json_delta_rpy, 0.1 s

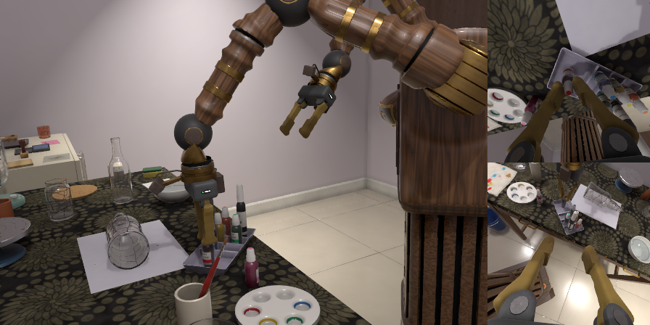R 371 44 236, 39 63 -68, 84 -54 -1, 50. L 497 319 71, -3 -2 -100, 64 -77 0, 15. Camera 148 1036 418, 33 -91 -25, -94 -33 -6

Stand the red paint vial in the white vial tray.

{"left": {"position": {"x": -0.2, "y": 0.3, "z": 0.1}, "grip": 0.40}}
